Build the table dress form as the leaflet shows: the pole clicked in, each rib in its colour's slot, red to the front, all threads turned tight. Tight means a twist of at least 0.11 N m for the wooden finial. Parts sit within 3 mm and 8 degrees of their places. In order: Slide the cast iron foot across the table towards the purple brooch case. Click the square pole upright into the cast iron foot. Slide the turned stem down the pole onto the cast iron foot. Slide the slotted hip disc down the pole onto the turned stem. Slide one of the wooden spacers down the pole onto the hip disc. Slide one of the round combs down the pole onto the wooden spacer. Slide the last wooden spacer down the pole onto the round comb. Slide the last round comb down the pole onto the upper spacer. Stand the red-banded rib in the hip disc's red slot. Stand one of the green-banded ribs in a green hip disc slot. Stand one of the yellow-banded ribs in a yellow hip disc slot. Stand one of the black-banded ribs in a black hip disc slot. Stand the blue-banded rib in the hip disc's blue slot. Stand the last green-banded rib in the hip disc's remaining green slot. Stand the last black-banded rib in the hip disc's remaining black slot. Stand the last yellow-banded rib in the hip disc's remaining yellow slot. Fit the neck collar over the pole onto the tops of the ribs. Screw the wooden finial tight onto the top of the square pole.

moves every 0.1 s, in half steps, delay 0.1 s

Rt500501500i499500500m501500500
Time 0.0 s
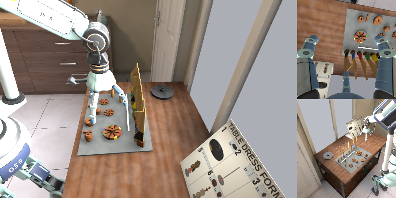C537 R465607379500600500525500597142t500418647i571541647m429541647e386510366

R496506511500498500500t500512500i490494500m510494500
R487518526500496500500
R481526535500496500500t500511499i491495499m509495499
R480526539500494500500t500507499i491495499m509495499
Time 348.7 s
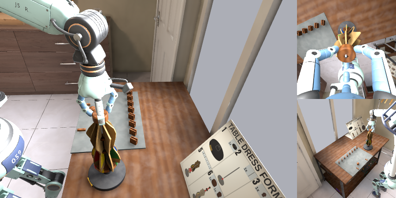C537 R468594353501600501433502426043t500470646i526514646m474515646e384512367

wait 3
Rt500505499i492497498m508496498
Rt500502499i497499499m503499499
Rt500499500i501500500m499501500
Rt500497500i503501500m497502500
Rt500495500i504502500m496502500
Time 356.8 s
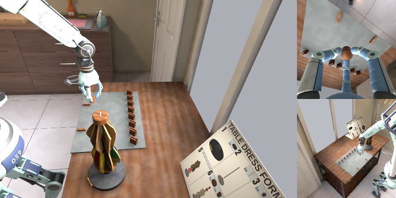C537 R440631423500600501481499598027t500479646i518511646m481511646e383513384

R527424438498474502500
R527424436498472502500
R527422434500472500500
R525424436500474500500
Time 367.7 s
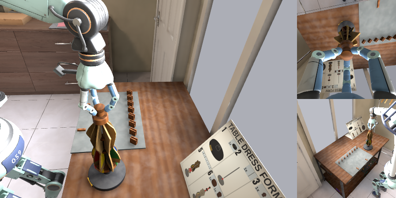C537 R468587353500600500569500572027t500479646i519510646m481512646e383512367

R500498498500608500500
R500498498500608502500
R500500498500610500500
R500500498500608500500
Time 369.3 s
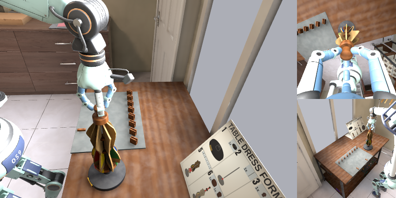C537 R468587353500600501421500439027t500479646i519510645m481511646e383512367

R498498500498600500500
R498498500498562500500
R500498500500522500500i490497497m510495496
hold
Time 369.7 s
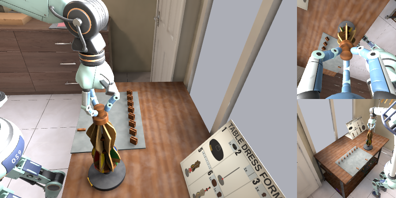C537 R468587352500600500400500491027t500478646i518510645m481511646e383512367

R498498500500500500500
Rt500506498i493497497m508496497
Rt500502499i498499499m503499499
Rt500499500i501501500m499501500
Rt500497500i503502500m497502500
Rt500497500
R500500500
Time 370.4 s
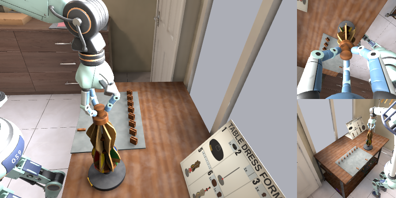C537 R468586352500600500400500493032t500476646i520511646m479513647e383512367

hold
Rt500499500i501501500m499500500
R500500500500492500500t500499500i502501500
R500500500500454500500t500499500
R500500500500414500500
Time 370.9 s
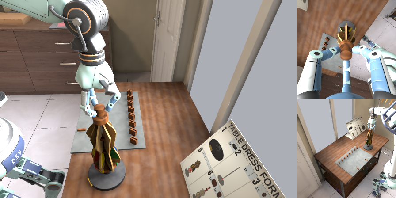C537 R468586352500600500401500485036t500474646i522513646m477513647e383512367

R500500500500398500500
R500500500500392500500
R500500500500392500500
R500500500500390500500
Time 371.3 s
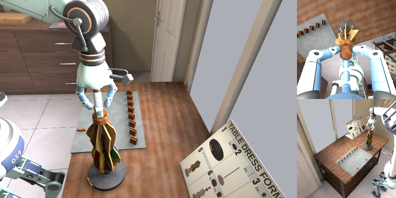C537 R468586352500600500440500420037t500473646i523513646m477513647e383512367

R500500500500392500500
R500500500500392500500
R500500500502392500500
R500500500502392500500
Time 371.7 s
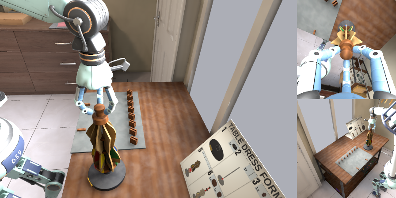C537 R468586352500600500517500401037t500473646i523513646m477513647e383512367

R500502500500390498500
R500500500500392498500
R500500500500394500500
R500500498500392500500
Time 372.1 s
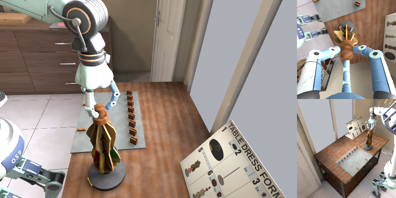C537 R468586353500600500589500455037t500473646i523513646m477513647e383512367

R500500500500392500500
R500500500500392500500
R500500500500392500500
R500500500500392500500
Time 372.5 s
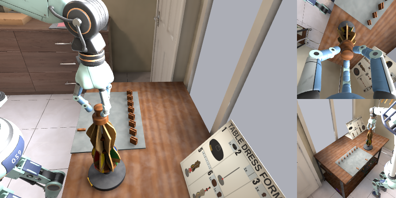C537 R468587352500600501594500535037t500473646i523513646m477513647e383512367

R500500500500392500500
R500500500500390500500
R500500500500392500500
R500500500500392498500
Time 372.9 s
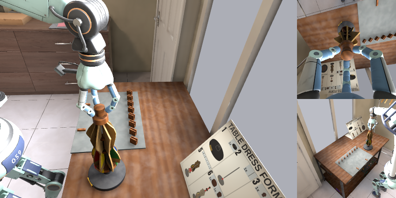C537 R468586352499600500547500588037t500473646i523513646m477513647e383512367

R500500500500392498500
R500500500500390500500
R500502500500394500500
R502502500500392500500t500505500i496498500m504497500
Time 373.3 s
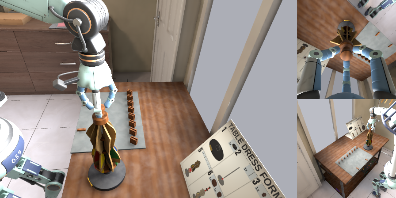C537 R468587352499600501458499591037t500473646i523513646m477513647e383512367

R500500500500392498500
R500500500500406498500m504498500
R500498500498484500500t500504500i496498500m501500500
R500500500500564500500t500501500i499500500m503499499
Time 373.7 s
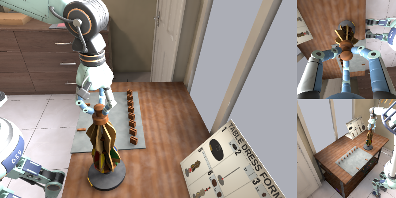C537 R468587352500600500415500553030t500478647i520511646m479511647e383512367

R500500500500602500500t500504498i495498498m507496497
R498500500500608500500t500507497i491495496m511493495
R500500500500608500500t500509496i489494495m512492494
R500498500500610502500t500508497m511492495
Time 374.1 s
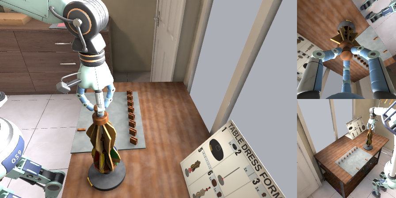C537 R468587353500600500473500596028t500479646i519510646m481512647e383512367

R500498500500610502500
R500498500500608500500i490496495
R500498500500608500500m510492495
R500498498500608500500
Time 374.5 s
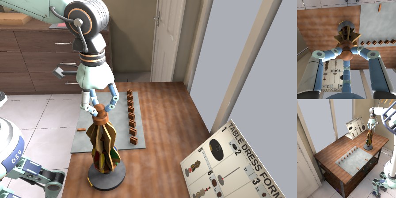C537 R468587353500600500561500579027t500479646i519510646m481512646e383512367

R500498498500608500500
R500498498500608500500
R500498498500608500500m509491495
R500498498500610500500
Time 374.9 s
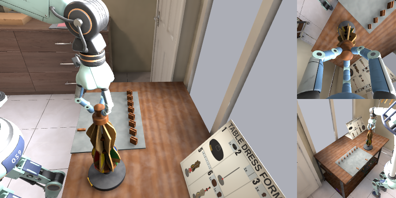C537 R468587353500600500598500519027t500479646i519510646m482511646e383512367

R500498498500606500500
R498498498500606500500
R498498498500610500500
R498498498500610500500
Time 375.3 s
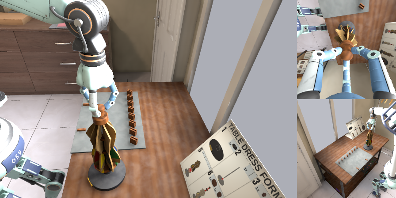C537 R468587353500600500581500441027t500479646i519510646m481511646e383512367

R498498498500608500500
R498498498500610500500
R498498498500608500500
R498498498500608500500
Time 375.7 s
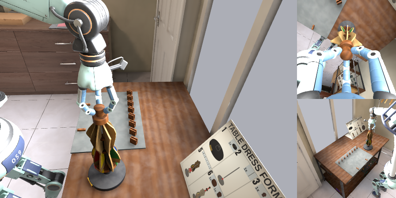C537 R468587353500600500502500400027t500478647i519510646m481511646e383512367

R498498500500608500500
R498498500500608500500
R498498500500606502500
R498498500500608502500
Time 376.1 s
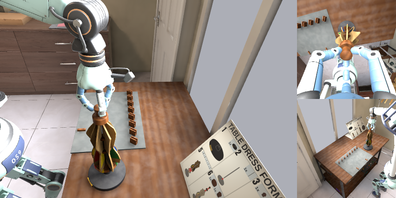C537 R468587353500600501428500431027t500478647i519510645m481510646e383512367

R500498500500608500500t500509496i490497496m509491495
R500498500498602500500
R498498500500564500500
R500498500500522500500
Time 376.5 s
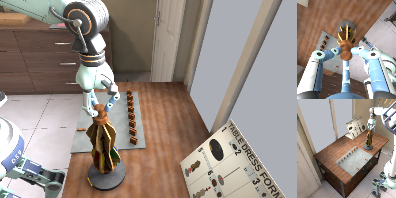C537 R468587353500600500400500491027t500478646i518511645m480510647e383512367

Rt500508497i494496498m508493496
Rt500506498i496497499m506494497
Ri496497498
hold
R500498500t500507497
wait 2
Rt500503499i498498499m504497498
Rt500499500i500499500m500499500
Rt500498500i502501500m498501500
Rt500496500i504502500m496502500
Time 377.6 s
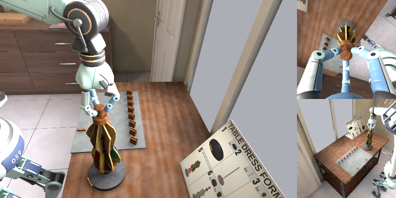C537 R468587352500600500400500493030t500477647i519511646m479510647e383512367

R500498500
Rt500497500i502501500
Rm499501500
Ri501500501m500501500
